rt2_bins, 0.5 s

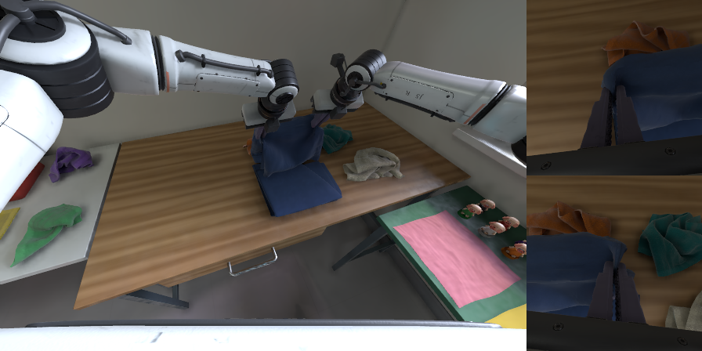R 697 -189 999, 53 11 -84, 15 -99 -3, 5. L 631 11 999, 51 17 -84, 31 -95 0, 7. Base. Head 0 50. Camera 147 0 1360, 64 0 -77, 0 -100 0

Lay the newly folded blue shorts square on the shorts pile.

0 98 118 106 129 125 128 255 98 118 106 129 123 128 241 128 128 128 128 128
